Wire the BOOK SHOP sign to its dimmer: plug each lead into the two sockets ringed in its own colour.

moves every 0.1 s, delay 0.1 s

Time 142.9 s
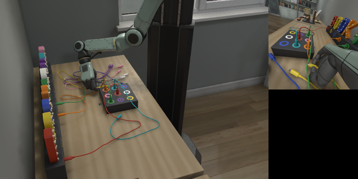C533 R454709572534594498494500400000t521542629i525567631m508554575r486552567e510631580

R500480500500504501500
R500476500500507502500t503510495i502489494
R500474500501510503500
R500472500501513503500t503512494i502487493
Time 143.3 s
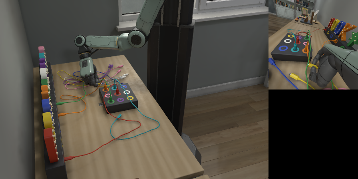C533 R454701572532595497489500401000t521542629i525567631m508554575r486552567e515633579

R500468500500516502500t503514494i502486492
R499464500499517502500t503516492i503484490
R496461500498518500500t503518491i503483489
R490460498497518498500t503520490i504482488
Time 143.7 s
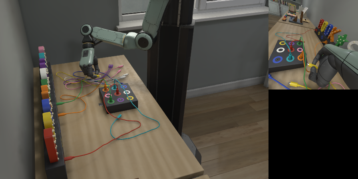C533 R453687572526596491466500406000t521542629i525567631m508554575r486552567e524636577

R478465494497517494500
R467475489498515491500
R464487480499515490500
R468496473500515490500
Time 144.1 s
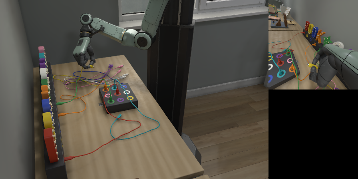C533 R445672569530593481444501417000t521542629i525567631m508554575r486552567e520635579

R480500468500516492500
R491500465501517496500
R498500464501518498500
R501500465501519498500
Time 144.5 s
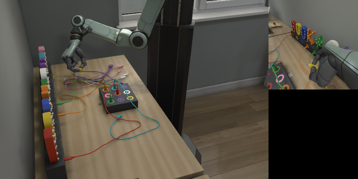C533 R435671556536589473426509433000t520542629i525567631m508554575r486552567e516634576

R503501466500519497500
R504501467500518497500
R506500468501518498500
R507500468501518498500
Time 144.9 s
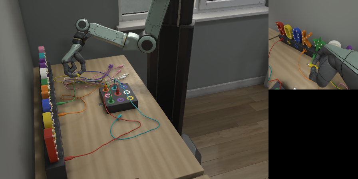C533 R435671540532588465411514456000t520542629i525567631m508554575r486552567e526637570

R508500467500518498500
R508500467500518497500
R507500468500518497500
R507500468501518497500
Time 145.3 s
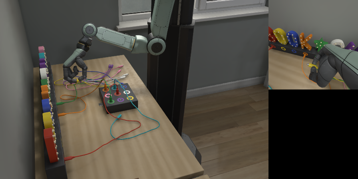C533 R438671525524587458403518482000t520542629i525567631m508554575r486552567e535638567

R507500468501518497500
R508500468500518497500
R508500467500518497500
R508500467500518497500
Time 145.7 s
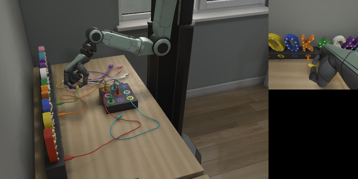C533 R440671511516587454403523509000t520542629i525567631m508554575r486552567e540639566

R507500467500518497500
R507501466501518497500
R508501465501518497500
R508501465500518497500
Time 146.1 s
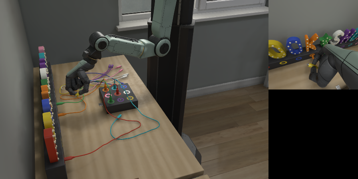C533 R443671496507587451410527535000t520542629i525567631m508554575r486552567e538638562

R508503465500518496500
R508504464501518496500
R508506463501518496500
R508509462501518497500
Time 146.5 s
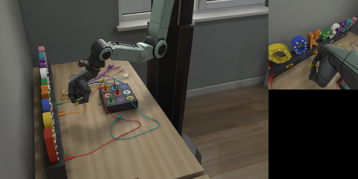C533 R446673481498587452425530559000t520542629i525567631m508554575r486552567e531637552

R508514463501518497500
R508519465500517496500
R506528472500517496500
R503537480501517497500
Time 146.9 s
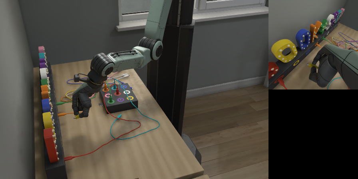C533 R449679464489588455445533577000t520542629i525567631m508554575r486552567e525632538

R499537488501515497500
R494533492500513497500
R490529494500511498500
R484520493500509498500
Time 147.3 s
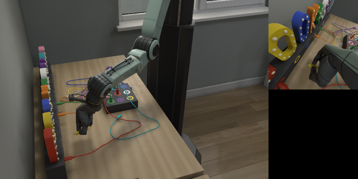C533 R448695458483589459466534588000t520542629i525567631m508554575r486552567e520626527

R481510493500506499500
R484503495500503499500
R490502497
R494500499t505519490i504482489
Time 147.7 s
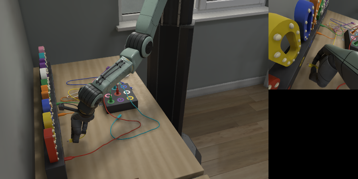C533 R441701455480590461476534591000t520542629i525567631m508554575r486552567e512618518

Rt505515492i503486492r500501499
R500500500t504511495i502490495m500501499
Rt503510495i502491495
hold
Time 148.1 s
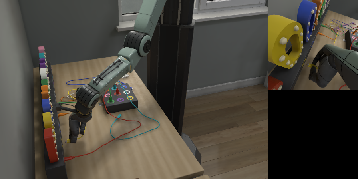C533 R439701455481590461476535591000t521542629i524567631m508554575r486552567e510617517

Rm500500501
hold
hold
R497500499500502500500
R495501498501504499500
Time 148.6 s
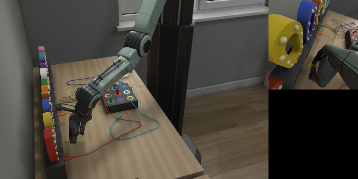C533 R439701455480590461476534591000t521542629i525567632m508555575r486552566e511617517

R495500498501505499500
R496499498500504499500
R497499499
R497499499
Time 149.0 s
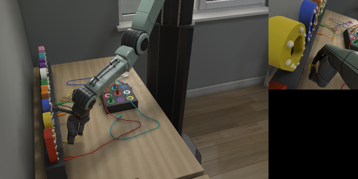C533 R437701454479590463482534592000t521542629i525567632m508555575r486552566e507613513

R497500499
R497500498
R497500499
R496500499t503511495i502488494m500499500r500499501
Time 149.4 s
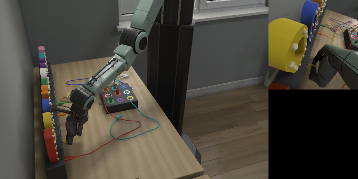C533 R436701454479590462482534592000t521542629i525567632m508555575r486552566e506611512

R496500498t503513493i502487492
R495499498t504515492i502485491
R495499498t505517491i504483490
R495500498t505518490i503482489
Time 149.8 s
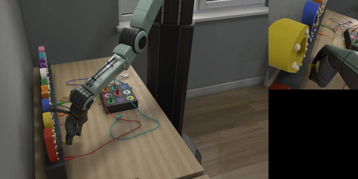C533 R435701454479590463482534592000t520542628i526567631m508554575r486552567e505610511

Rt505519489i500481488
hold
Ri504482489
R496499498
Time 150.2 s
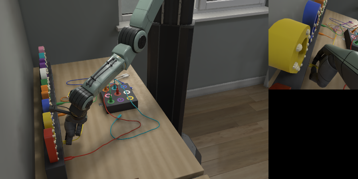C533 R435701453479590463482534592000t520542628i525567631m508554575r486552567e504610511

hold
hold
R495499498
R494499497
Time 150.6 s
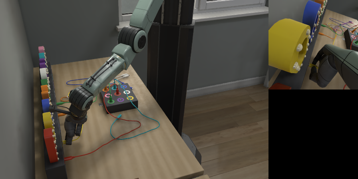C533 R435701453479590463482534592000t520542628i525567631m508554575r486552567e504609511

R493499496
R492499496
R492499496500500500500
R492499496
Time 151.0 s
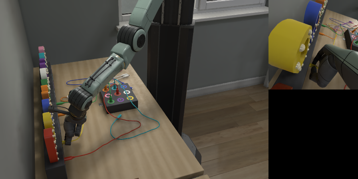C533 R434701453479590463482534592000t520542628i525567631m508554575r486552567e503607509

R492499496
R491499496t505519490i504481488
R490499496
R489499495
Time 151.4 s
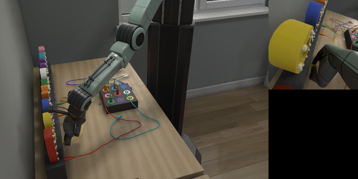C533 R434701453479591463483534593000t519543628i524567631m508554575r486552567e502605508

R489499495
R488499495
hold
hold
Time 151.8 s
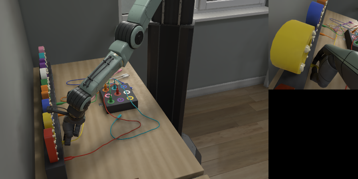C533 R433701453479591463483534593000t517543627i525567631m508554575r486552567e500603506

hold
R495499497t504509496i502490495
R499499498t501500500i500499500
R499499499t500499500i499500500
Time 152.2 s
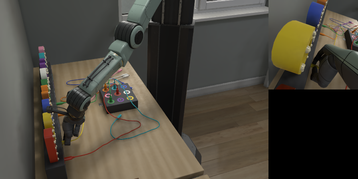C533 R433701453479590463483534593000t517543627i525568631m508554575r486552567e501605507

Rt500499500i500500499
Rt500499500i500500499
R501498500t500499500i500501500
R502495501t501495501i500504500m500500501r500500501
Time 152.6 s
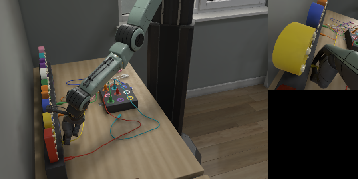C533 R433701453479590463483534592001t516541627i524570631m508554575r486552567e502606509

R504492503t503493501i499509499m500499506r500498505
R507489506t504495501m500498509r501497508
R511487510t504499501i499504500m500498509r501497508
R515487510m500500507r500499506
